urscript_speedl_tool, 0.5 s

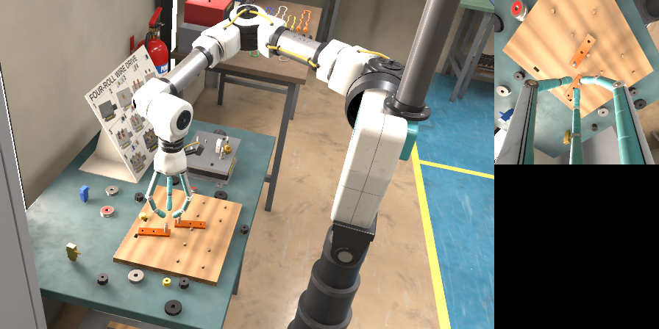R -101 835 950, 1 100 1, 12 0 -99, 20, tips 0 -17 200, 14 8 200, -14 8 200. Camera 918, 7 57 82, 99 -12 0

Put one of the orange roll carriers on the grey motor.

speedl(in_tool([-0.005, 0.012, 0.012, 0.01, -0.01, -0.02]), a=5)
rq_move(227)
set_thumb([0.000, 0.000, 0.000])
set_index([0.000, 0.000, 0.000])
set_middle([0.000, 0.000, 0.000])
